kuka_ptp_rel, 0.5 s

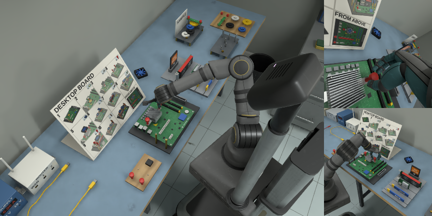R joints -139 -42 -102 116 -85 72 112, 477 86 76, -1 1 -100, 79 -61 -1, 24, tips 12 20 105, 20 55 105, 6 58 106. Torso joints 523. Base. Camera -167 651 1157, 45 -41 -79, -67 -74 0

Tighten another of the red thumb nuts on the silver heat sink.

PTP_REL {A1 17.71, A2 -22.14, A3 9.22, A4 -1.27, A5 11.49, A6 -18.56, A7 -79.10}
GRIP(25.2)
SET_thumb({thumb_x 0.3, thumb_y 1.1, thumb_z -0.1})
SET_index({index_x 0.0, index_y 2.4, index_z 0.0})
